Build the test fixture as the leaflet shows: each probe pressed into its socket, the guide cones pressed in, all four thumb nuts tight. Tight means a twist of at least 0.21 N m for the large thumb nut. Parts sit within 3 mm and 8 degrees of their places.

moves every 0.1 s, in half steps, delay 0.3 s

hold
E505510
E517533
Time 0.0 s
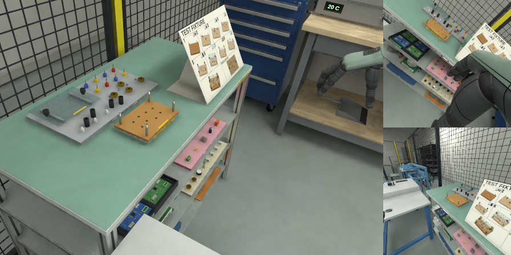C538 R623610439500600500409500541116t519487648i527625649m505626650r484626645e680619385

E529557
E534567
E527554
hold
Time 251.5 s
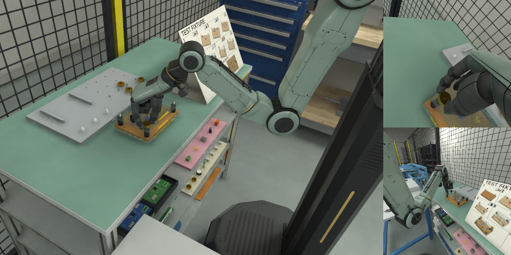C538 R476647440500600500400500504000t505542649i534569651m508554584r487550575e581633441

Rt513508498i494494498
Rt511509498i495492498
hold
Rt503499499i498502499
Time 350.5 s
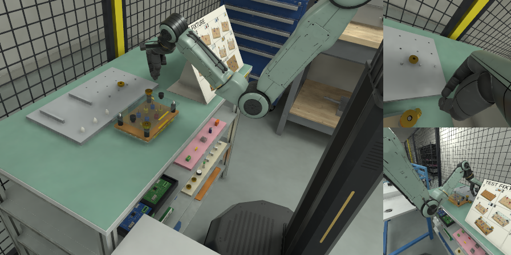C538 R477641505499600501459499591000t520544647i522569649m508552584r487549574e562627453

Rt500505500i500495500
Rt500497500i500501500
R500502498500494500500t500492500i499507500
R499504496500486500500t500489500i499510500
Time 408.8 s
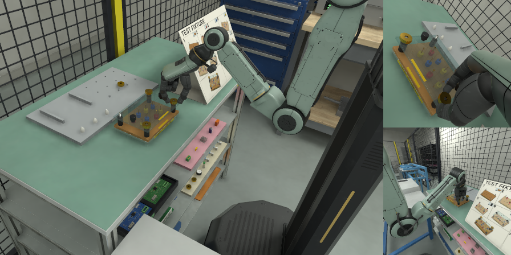C538 R496648477500600500400500500015t520533648i521578650m508554584r487551574e591633444

Rt499500500i500501500
Rm500500502r500500501
Rt499500501m500498505r500498505
hold
Rm499499504r500498504
hold
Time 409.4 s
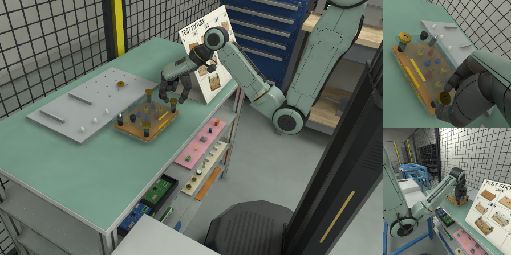C538 R496648477500600500400500501018t520531648i521581650m508554584r487551574e591633444

hold
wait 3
R500482500t500497500i499503500
R496462503500502500500
R480450514500506500500
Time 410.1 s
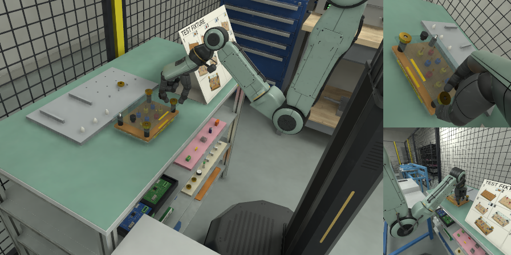C538 R496648477500600500400500501017t519531649i520581650m508552589r487548580e591633444

R462452527500512500500
R443476543500520500500
R428500552500524500500
R423510557500526500500
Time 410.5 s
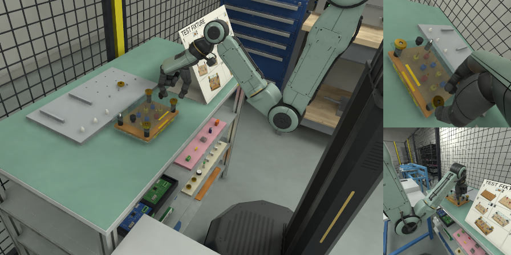C538 R494641478499600500400499503021t519528649i520584650m508552590r487548580e586633447

R423510557502528500500
R423512557502528500500
R421512557502526502500
R421512559502526502500
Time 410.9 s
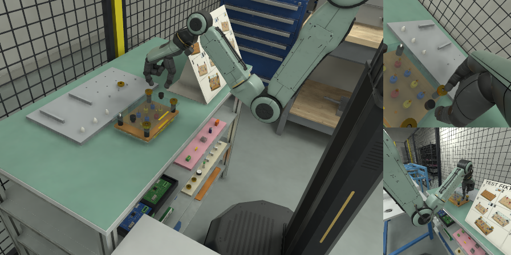C538 R480639489500600499402500520022t519528649i520584650m508552590r487548580e572630454

R423512557502528502500
R423512557503528504500
R425512556503526504500
R434514551502524502500
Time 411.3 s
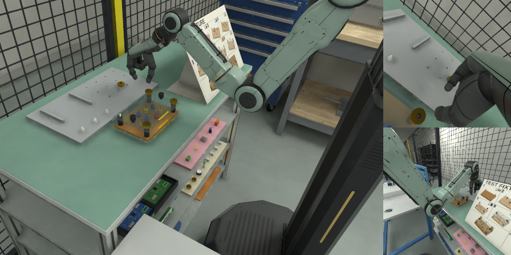C538 R462641502501600499408501540022t519528649i520584650m508552590r487548580e558624460

R444516541502520502500
R464520527502512502500
R484522513502506502500
R494514503
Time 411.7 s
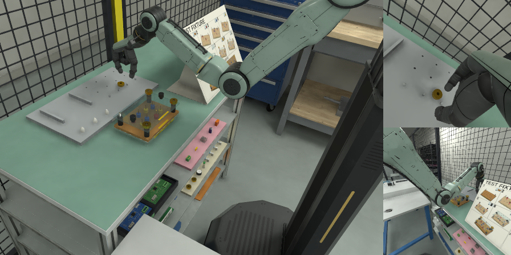C538 R446644514501600499418501557022t519528649i520584650m508552590r487548580e545617465

hold
R502502500
hold
hold
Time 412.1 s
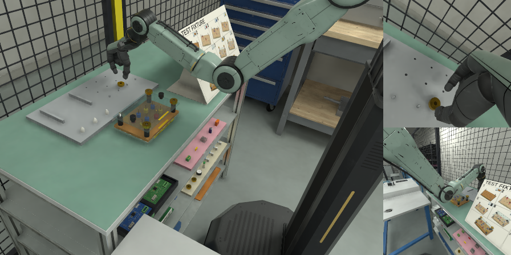C538 R441648518501600500422501562022t519528649i520584650m508552590r487548580e541614467

R500500500
R500508500
R500524500500500502500
R500534502
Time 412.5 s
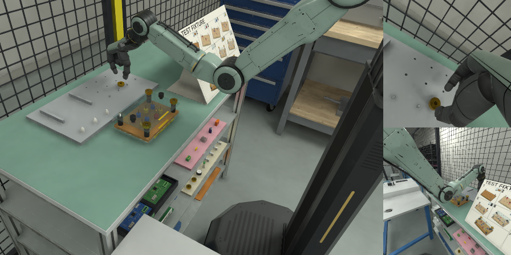C538 R441648518500600500422500562022t519528649i520584650m508552590r487548580e542614467

R500538502
R500534500
R500526500
R502516500
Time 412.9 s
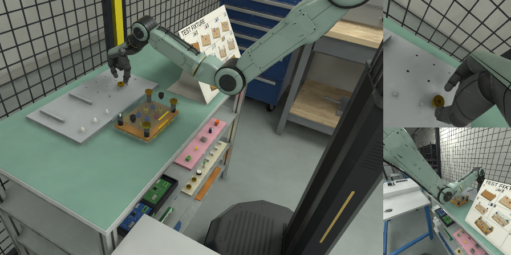C538 R441654518500600500422500562022t519528649i520584650m508552590r487548580e543615466

R500506500
R500502500
hold
Rt500504500i500497500
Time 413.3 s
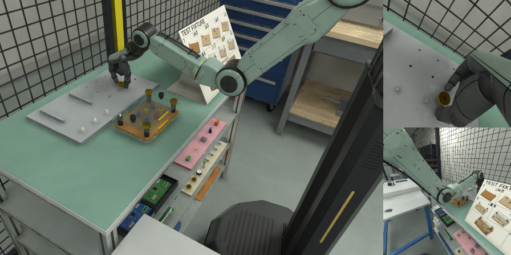C538 R441659518500600500422500562022t519528649i520584650m508552590r487548580e544616466

Rt500506500i500496500
Ri500496500
Rt500505500i500495500
Rt500504500i500495500
Rt500504500i500495500
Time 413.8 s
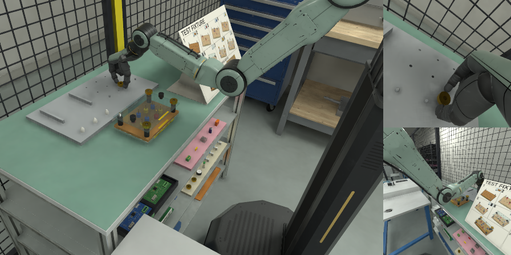C538 R441659518500600500422499562016t519532649i520581650m508552590r487548580e544616466

Rt500500499i500499500
Rt501505499i501495499m500500499r500500499
Rt501509497i502491497m500500496r500500497
Rt501513497i502487496r500500496
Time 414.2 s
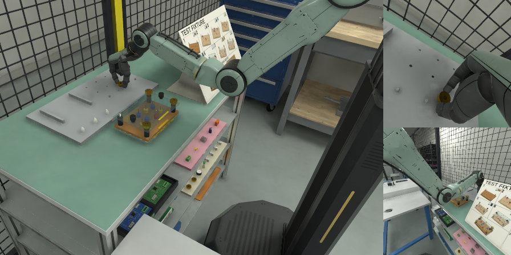C538 R441659518500600500422499562011t519535649i520578650m508552590r487548580e544616466

Rm500500496r500500496
Rm500500496r500500496
Rr500500497
Rm500500496r500501497
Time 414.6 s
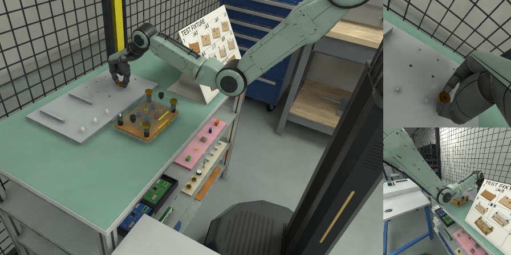C538 R441659518500600500422499562009t520536648i521576650m508552586r487548576e544616466

Rm500500496r500501497
R500488500
R500468500m500500497r500501497
R503452483500496500500m500501497
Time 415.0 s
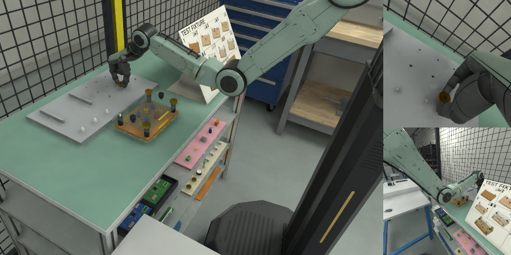C538 R441659518500600500422499562009t520536648i521576650m508552581r487549572e544616466

R508446454500488500500
R513452427500480500500m500501498r500502498
R516462410500474498500
R517470401498470498500
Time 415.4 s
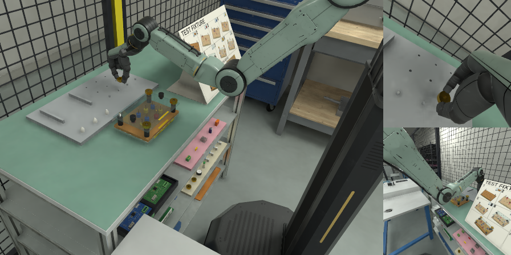C538 R441651515499600500420499560010t520536648i521576650m508553577r487550569e544616465

R518474397498470498500
R518476397498470498500
R518476397498468498500
R518476397498468498500
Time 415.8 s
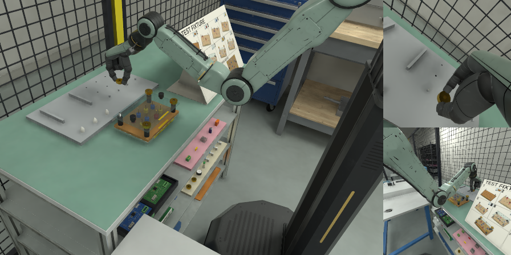C538 R445643495499600501410499543010t520536648i521576650m508554576r487552567e548620459

R518476397498470500500
R517480401498470500500
R516484410498472498500
R512494429500480498500
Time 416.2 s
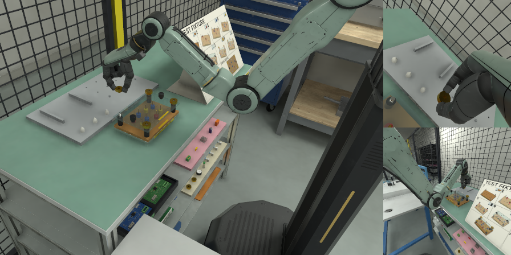C538 R449637472499600500402499521010t520536648i521576650m508554576r487552567e552623453

R508506454500486498500
R504510477498492498500
hold
hold
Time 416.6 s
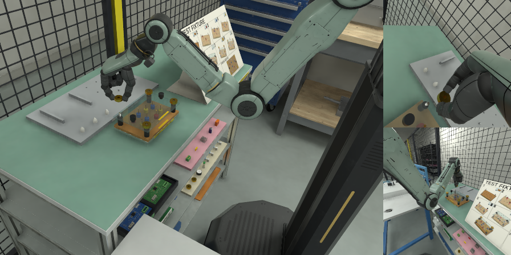C538 R452635455499600501400499503010t520536648i521576650m508554576r487552567e554624447

R500500500
hold
R500510500
R500528500
R500538500
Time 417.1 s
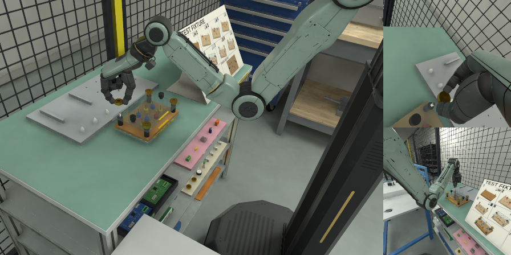C538 R453636453500600500400500501010t520536648i521576650m508554576r487552567e555625447

R502536500
R502526500
R500516500
R500512500
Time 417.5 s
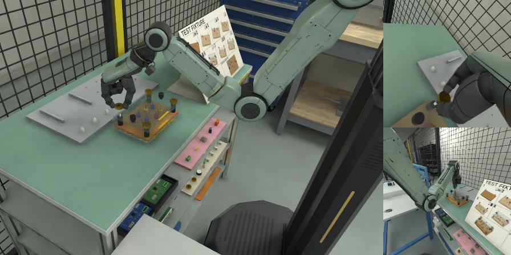C538 R452641453500600500400500501010t520536648i521576650m508554576r487552567e557626446

R500510500
R500508500
hold
hold
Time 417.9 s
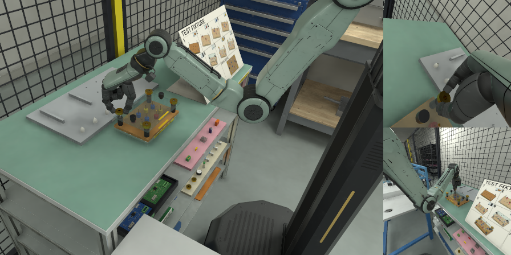C538 R453646453500600500400500501010t520536648i521576650m508554576r487552567e559627446

Rt501503499i501497499m500500501r500500501
Rt500496500i500504500m500500503r500499502
Rt498496500i502504500m500500504r500499503
Rt492498500i507502500r500499503
Rt486503500i513497500m500500502
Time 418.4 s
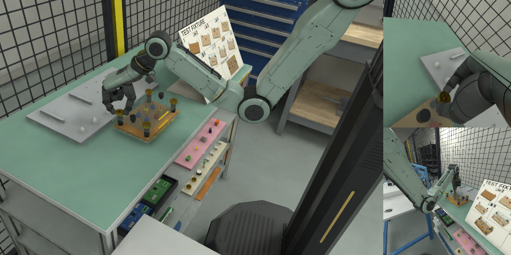C538 R453647453500600500400500501011t519535648i521577650m508554576r487552568e560627446

Rt484508500i514493500m500500502r500500502
Rt490509500i510492500r500500502
Rt498509500i503492499m500500502
Rt505509499i496491498
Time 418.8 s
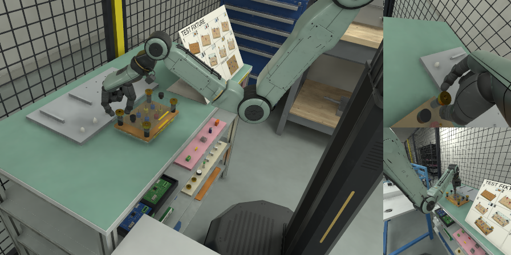C538 R453647453500600500400500501013t508534649i532578650m508554580r487551571e560627446

Rt508509499i494491498r500500501
Rt508505500i495494499m500500501
Rt508504500i496495499
Rt509504499i496496498
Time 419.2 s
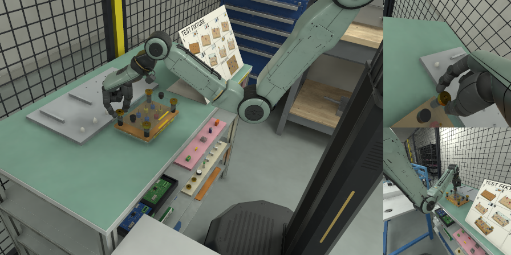C538 R453647453500600500400500501000t503543649i537568649m508554582r487551573e560627446

Rt510504499i495496498
Rt511505498i494496497m500500501r500500501
Rt511505498i493496497
Rt512507498i494495497
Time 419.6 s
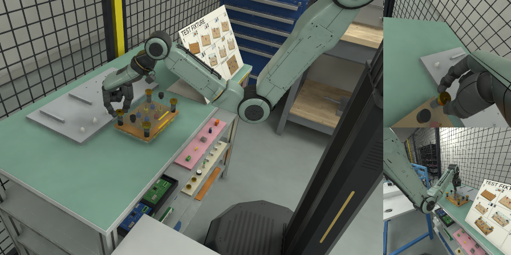C538 R452647453500600500400500501003t506541649i533570650m508554583r487551573e560627446

Rt511508498i494493498
Rt509509498i496493498
Rt504499500i497501500
Rt502497500i499504500
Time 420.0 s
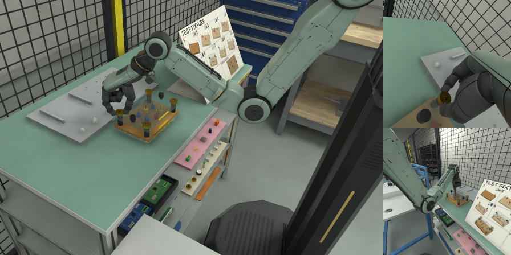C538 R452647453500600500400500501009t514536649i525575649m508554584r487551574e560627446

Rt501496500i501504500
Rt496498500i505502500
Rt489502500i511498500
Rt484507500i514494500
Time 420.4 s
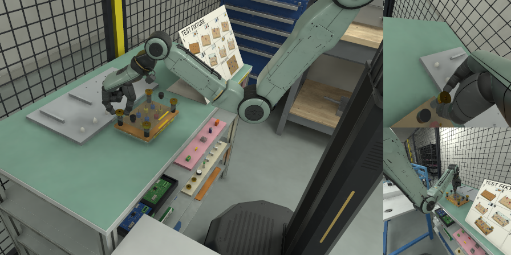C538 R453647453500600500400500501014t519533649i521578650m508554584r487551574e560627446

Rt486509500i512492500
Rt494509499i505492499
Rt503509499i498492499
Rt508510499i495491498
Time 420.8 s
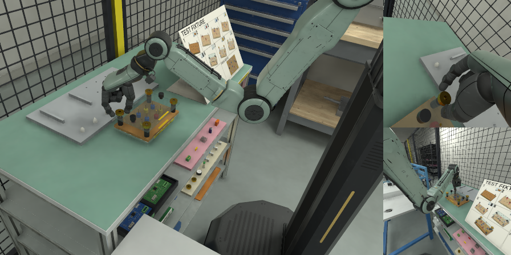C538 R453647453500600500400500501010t505536649i535576650m508554584r487551574e560627446

Rt509506500i495493499
Rt508505500i496495498
R500500500t509504499i496495498
Rt510504499i495496497
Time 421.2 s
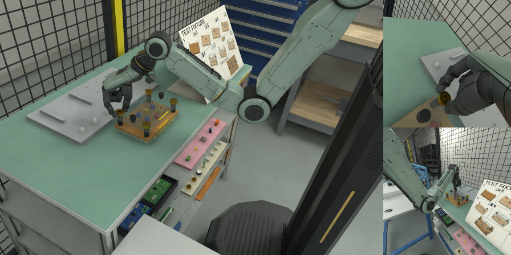C538 R453647453500600500400500501000t503543649i536569650m508554584r487551574e560627446

Rt511504499i494496498
Rt512505498i493496497
Rt512506498i493495498
Rt512507498i494493498
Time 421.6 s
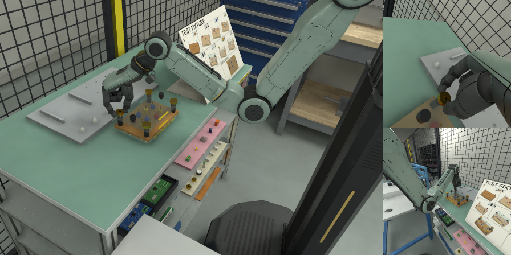C538 R452647453500600500400500501004t506540649i532571650m508554584r487551574e560627446

Rt511509498i496492498
Rt506500500i497500500
Rt503498499i498503499
Rt501496499i499504499
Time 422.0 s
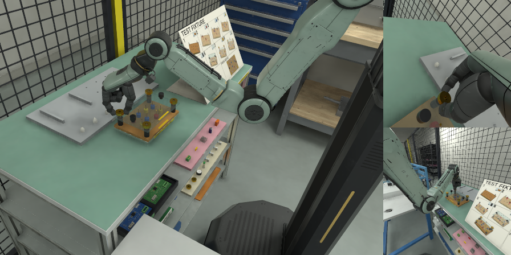C538 R453647453500600500400500501010t515536649i523576650m508554584r487551574e560627446

Rt498497499i503503499
Rt491500500i508500500
Rt486505500i514496500
Rt485509500i514492500
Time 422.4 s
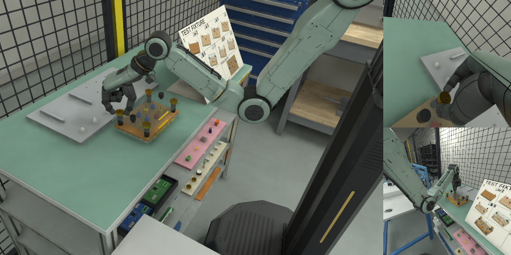C538 R453647453500600500400500501015t519532648i521579649m508554584r487551574e560627446

Rt491509500i508492500
Rt499509500i501492499
Rt506509500i496491499
Rt508509499i494491498
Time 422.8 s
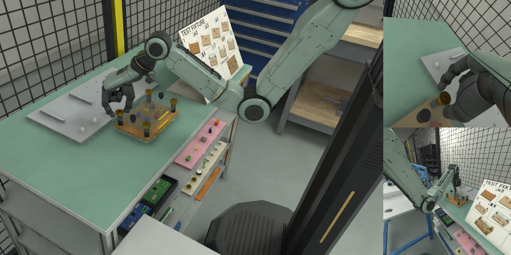C538 R453647453500600500400500501008t503537648i537574649m508554584r487551574e560627446

Rt508505500i495494499
Rt508505500
Rt509504499i495495497
Rt511504499i494496497
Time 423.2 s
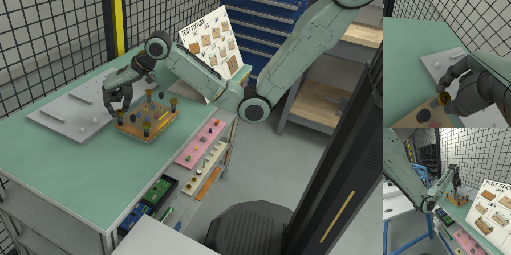C538 R453647453500600500400500501000t504543649i535569650m508554584r487551574e560627446

Rt512504498i493496497
Rt512506498i493495497
Rt513507498i494494498
Rt512508498i495493498
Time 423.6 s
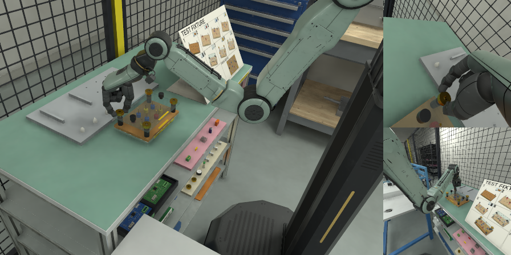C538 R452647453500600500400500501005t507539649i531572650m508554584r487551574e560627446

hold
Rt504499500i498501500
Rt501496500i499504500
Rt500497500i501504500
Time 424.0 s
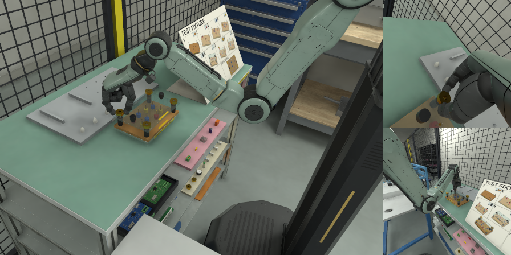C538 R452647453500600500400500501011t517535649i522577650m508554584r487551574e560627446

Rt494499499i506501499
Rt487503500i512497500
Rt484507500i514493500
Rt488509500i511491500
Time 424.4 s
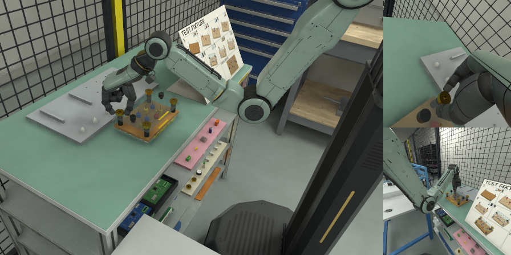C538 R453647453500600500400500501016t518532649i522580650m508554584r487551574e560627446

Rt496509499i504492499
Rt504510499i497491498
Rt508509499i494491498
Rt509506500i496494499
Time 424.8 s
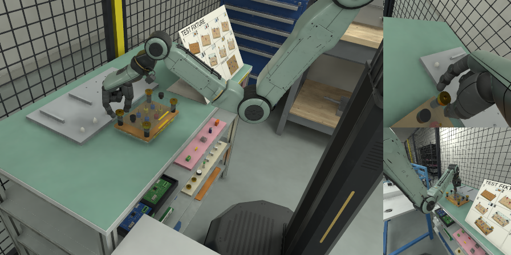C538 R453647453500600500400500501005t501539649i538572650m508554584r487551574e560627446

Rt509505500i496495498
Rt509504500i495495498
Rt510504499i495496498
Rt511505498i494495497
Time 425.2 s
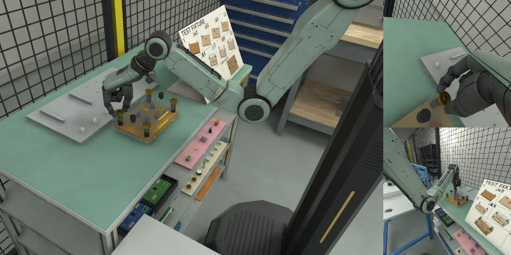C538 R453647453500600500400500501000t504542649i535569650m508554584r487551574e560627446

Rt511505498i493495497
Rt511506498i493495497
Rt511507498i494493498
Ri496493498
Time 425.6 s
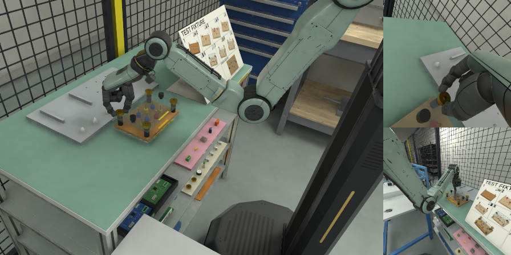C538 R452647453500600500400500501006t509538649i530573650m508554584r487551574e560627446

Rt504500500i497501500
Rt502497500i499504500
Rt501496500i500505500
Rt497497500i504503500
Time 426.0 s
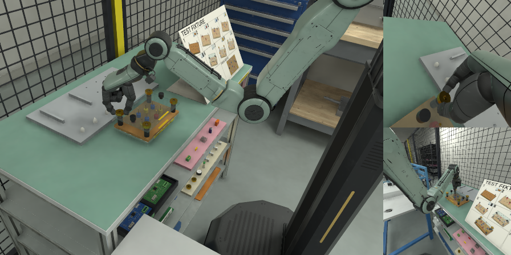C538 R453647453500600500400500501010t518536649i521576650m508554584r487551574e560627446

Rt490501500i510499500
Rt485506500i514494500
Rt486509500i513491500
Rt493509499i507492499
